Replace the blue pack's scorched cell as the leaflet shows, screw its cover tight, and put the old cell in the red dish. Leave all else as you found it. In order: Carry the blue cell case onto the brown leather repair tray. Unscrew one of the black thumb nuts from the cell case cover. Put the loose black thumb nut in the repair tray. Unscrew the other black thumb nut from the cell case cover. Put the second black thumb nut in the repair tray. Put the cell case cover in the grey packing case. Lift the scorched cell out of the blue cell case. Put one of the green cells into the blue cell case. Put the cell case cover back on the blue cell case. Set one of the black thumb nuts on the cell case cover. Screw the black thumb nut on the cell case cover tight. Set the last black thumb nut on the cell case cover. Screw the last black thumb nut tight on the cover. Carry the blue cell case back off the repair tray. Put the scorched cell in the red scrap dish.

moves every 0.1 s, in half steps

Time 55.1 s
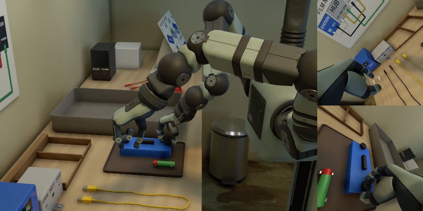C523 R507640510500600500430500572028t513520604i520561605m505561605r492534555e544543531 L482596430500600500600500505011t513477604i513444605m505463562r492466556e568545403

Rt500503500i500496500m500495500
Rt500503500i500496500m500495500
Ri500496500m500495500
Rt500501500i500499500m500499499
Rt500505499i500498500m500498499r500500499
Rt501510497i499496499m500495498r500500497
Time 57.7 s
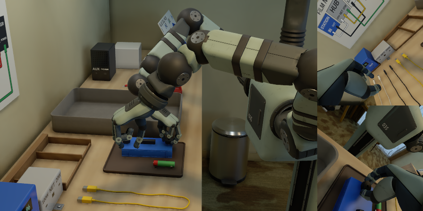C523 R507639512500600500595500468018t512525604i520555605m506556605r492536547e526555565 L482596430500600500600500505011t513477604i513444605m505463562r492466556e568545403

R497498499500392500500
R498498501501396502500t501512497i500496499
R501496502501432502500
R501492502500476500500
Rt500510497m499493497
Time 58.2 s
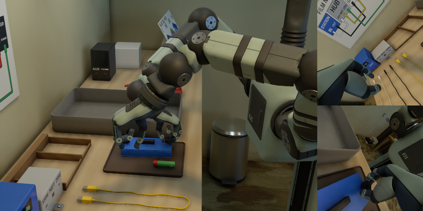C523 R507638512500600500596500529018t512525604i520555605m506556605r492536547e533550537 L482596430500600500600500505011t513477604i513444605m505463562r492466556e568545403

Rt500509497i499497499
Rt500508498m499494498
Rm500494498
Rt501512496i500496499m500493497
hold
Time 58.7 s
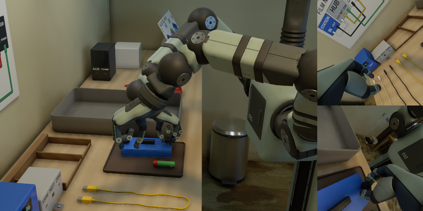C523 R507638512500600500596500528018t513525604i520555605m505556605r492536547e533550537 L482596430500600500600500505011t513477604i513444605m505463562r492466556e568545403

R503498503t501513496m500492497
Ri499495499
hold
hold
R501480502500502500500
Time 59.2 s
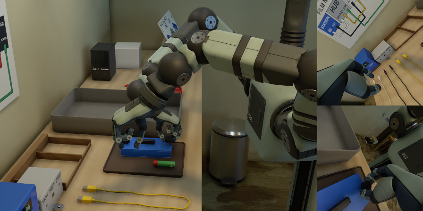C523 R507638512500600500596500528018t513525604i520555605m505556605r492536547e533549537 L482596430500600500600500505011t513477604i513444605m505463562r492466556e568545403

R497462499500508500500
R490460491501530502500
R480470482501554502500
R469482475500572500500
R463492471500584500500
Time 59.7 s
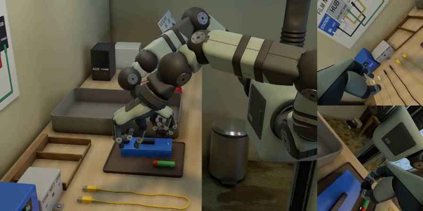C523 R501630507500600501598500483018t513525604i520555605m505556605r492536547e529551549 L482596430500600500600500505011t513477604i513444605m505463562r492466556e568545403

R462498467500590500500
R464500467498592501500e477532564
R464498467499592503500e488524558
R463498465501592502500
R463502465501592502500
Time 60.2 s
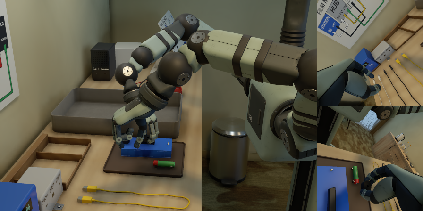C523 R490630497500600501549501413018t513525604i520555605m505556605r492536547e523559566 L482596430500600500600500505011t513477604i513444605m505463562r492466556e569545403

R464506467498590501500
R467518470498580501500
R471536475501568502500
R483556483501546502500
R495570491501524502500
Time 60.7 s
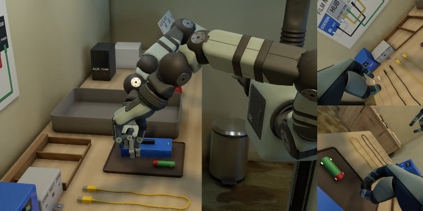C523 R482640490500600501489501401018t513525604i520555605m505556605r492536547e521564569 L482596430500600500600500505011t513477604i513444605m505463562r492466556e568545403

R499562496500510500500e480538497
R500544500t500509498i499497500m500494498
R501520502499500503500t500503499i500499499m500498499
R503504503t500499500i500500499m500501500
Ri500501500
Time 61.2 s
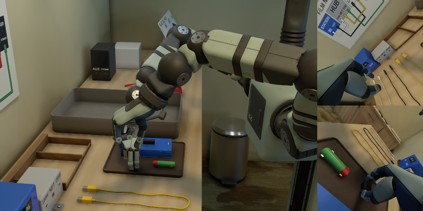C523 R482647489500600501486501401020t513523604i520555604m505557605r492536547e518570569 L482596430500600500600500505011t513477604i513444605m505463562r492466556e568545403

Ri500501500m500501500
Rt500499500i500501500m500501500
Rt500497500i500503500m500503500
Rt500496500i500504500m500504500
Rt500498500i500502500m500504500
hold
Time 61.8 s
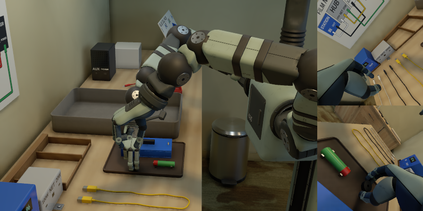C523 R482648490500600501487501401027t513520604i520559605m505561605r492536547e518570569 L482596430500600500600500505011t513477604i513444605m505463562r492466556e568545403

hold
hold
R502474499t500496500i500503500m500505500r500499503
R501446502500502500500i500504500m500504500r500498505
R500430511500518500500t500496500m500502500r500498505
R498428518500536500500i500502501r500499505
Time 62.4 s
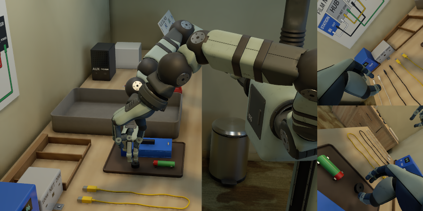C523 R482638490500600501481501402034t512517604i520562605m505565605r492534551e521564570 L482596430500600500600500505011t513477604i513444605m505463562r492466556e569545403

R494444528500558500500
R488468537500576500500r500500503
R486486542500586500500t500499501e517478506
R485496544500592500500e511480489
R486500546500594500500e509476467
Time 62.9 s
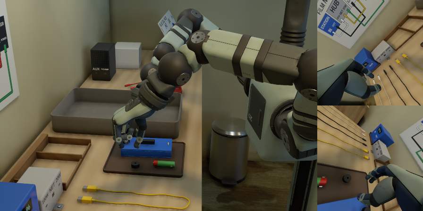C523 R478630500501600500421500439036t512515605i520563606m505564605r492534555e527556573 L482596430500600500600500505011t513477604i513444605m505463562r492466556e568545403

R487498544501594502500e506476448
R487498544503594501500
R486498542500590500500
R488500537500578500500
R492500531502562499500e504492438
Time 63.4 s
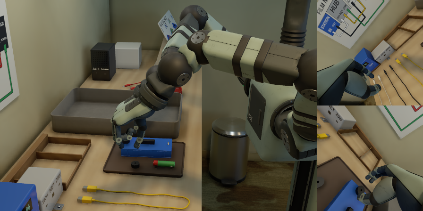C523 R474630511500600499402500518036t512515605i520563606m505564605r492534556e528551558 L482596430500600500600500505011t513477604i513444605m505463562r492466556e568545403

R498500518502536499500e508492459
R500498506e504498483
hold
hold
R501516502
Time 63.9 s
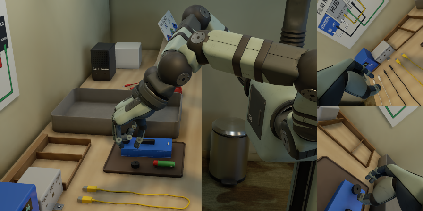C523 R473630514500600500406500533036t512515605i520563606m505564605r492534556e530550553 L482596430500600500600500505011t513477604i513444605m505463562r492466556e568545403

R501532502t500503500i500497500m500499501
R499536503t500502500i500499500
R500532504t501506499i499497499m500498500r500500499
R503526503t500501500i500499500m500497500r500501500
R503520501t500502500i500497500r500501500
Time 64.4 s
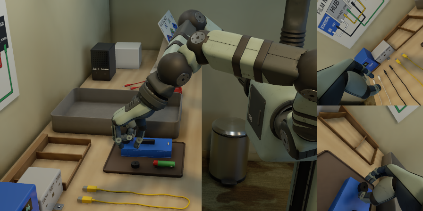C523 R473638514500600500406500533030t513519604i520560605m505562605r492534555e526554552 L482596430500600500600500505011t513477604i513444605m505463562r492466556e568546403

R501512502t500504500i500496500m500495500r500500501
Rt500505500i500495500m500495500
Ri500496500m500495500
Rt500503499i500499500m500499499r500500499
Rt500507498i500498499m500499499r500500498
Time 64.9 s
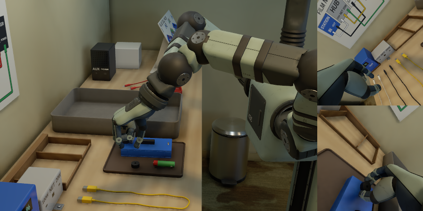C523 R473640514500600500406500533022t513521605i520556605m505556605r492534556e526555552 L482596430500600500600500505011t513477604i513444605m505463562r492466556e569546403

Rt501512496i499496498m500497498r500500497
Rt500506498i500498499m500499499
R503498501t500507498i499496499m500497499r500500498
Rt501508498m500496499r500500498
Ri499495499r500500498
Rr500500498
Rr500500498
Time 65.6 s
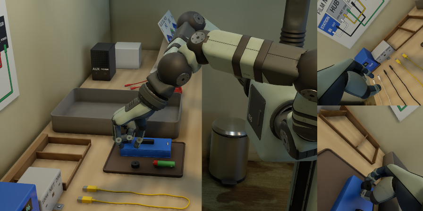C523 R472640514500600500406500533019t513524604i520555605m505556604r492534551e526555552 L482596430500600500600500505011t513477604i513444605m505463562r492466556e569546403

R503496501t501509498r500500498
Rr500500498
Ri500495499m500496499r500501498
Rt501510498i500494499m500495499
hold
Rt501511497m499494498r500501499
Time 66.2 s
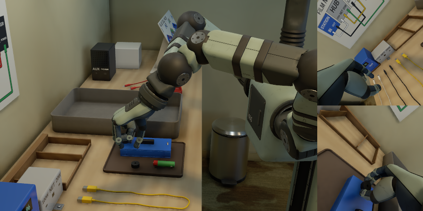C523 R473640514500600500406500533018t513524604i520555605m506556605r492535548e526555552 L482596430500600500600500505011t513477604i513444605m505463562r492466556e569546403

R501498502498476501500t501512497i499493498
R503498503498430501500t501510497i499494498
R504498505500398500500i499495499m500495499
R504498505498388501500t499509498
R503498503497388499500e507536613
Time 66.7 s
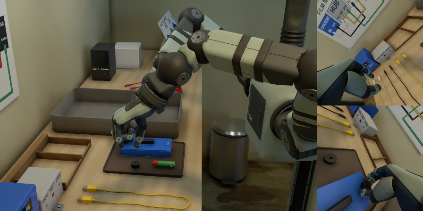C523 R473640514500600500409500459018t514524604i520555605m505555605r492536547e528555573 L482596430500600500600500505011t513477604i513444605m505463562r492466556e569545403

R503498503497388499500t498508498m500496499
R503498503498386501500t498507498i499496499m500497499
R503498503498386501500t498505499i499497499m500498499r500500501
R501498504497388499500t498504499i500498499r500500502
R501498504497388499500t499503499m501499499r500499503
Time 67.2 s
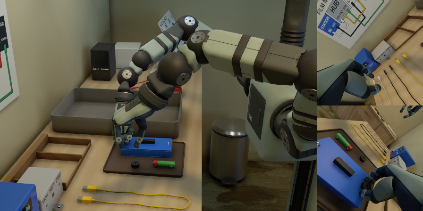C523 R473640515501600500492500400019t513524605i520555605m505556605r492536548e525564582 L482596430500600500600500505011t513477604i513444605m505463562r492466556e568545403

R500498504498388501500t499502499r500499503
R499496503498390501500t499503499
R501496502500390500500t499507498i499496499m500496499
R501498502500390500500t500512497i499495499m500495498r500500499
R501498502500390500500t500514496i499494499m499493498r500500498
